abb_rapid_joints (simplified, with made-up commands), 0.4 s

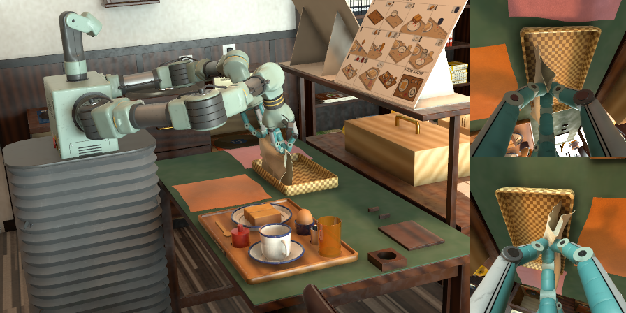R joints 103 55 -95 93 -112 92 43, 572 -314 141, 27 17 -95, -83 54 -14, 0, tips 0 -7 148, 6 6 148, -4 3 147. L joints 93 -2 -79 70 -134 104 67, 578 -125 143, 26 -18 -95, 87 48 14, 0, tips 0 8 148, 5 -6 148, -5 -6 148. Torso joints 243. Base. Camera -202 -2000 702, 32 90 -30, 93 -36 -6
T_ROB_R: MoveAbsJ [103.1,55.1,-95.1,93.4,-111.8,91.8,43.0], v10, fine, tool0;
T_ROB_R: g_MoveTo 0.0;
T_ROB_R: Set_thumb [0.0,-7.0,147.8];
T_ROB_R: Set_index [6.4,5.9,148.1];
T_ROB_R: Set_middle [-3.7,2.9,146.6];
T_ROB_L: MoveAbsJ [93.5,-2.3,-79.2,70.2,-134.4,104.4,67.2], v10, fine, tool0;
T_ROB_L: g_MoveTo 0.0;
T_ROB_L: Set_thumb [0.0,7.9,148.1];
T_ROB_L: Set_index [5.5,-5.5,148.4];
T_ROB_L: Set_middle [-5.4,-5.9,147.7];
Set_torso [243.4];
Set_base [0.0,0.0,0.0];

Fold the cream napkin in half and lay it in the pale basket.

T_ROB_R: MoveAbsJ [100.1,54.6,-94.8,92.9,-113.5,87.9,45.0], v60, fine, tool0;
T_ROB_R: g_MoveTo 9.1;
T_ROB_R: Set_thumb [0.0,8.3,139.3];
T_ROB_R: Set_index [-12.5,-7.0,134.6];
T_ROB_R: Set_middle [13.3,-7.2,134.6];
T_ROB_L: MoveAbsJ [91.2,-2.7,-80.3,69.2,-136.6,101.6,68.0], v60, fine, tool0;
T_ROB_L: g_MoveTo 10.5;
T_ROB_L: Set_thumb [0.0,-8.3,139.6];
T_ROB_L: Set_index [-13.9,8.0,134.8];
T_ROB_L: Set_middle [12.0,7.2,135.3];
Set_base [-0.1,0.1,0.0];
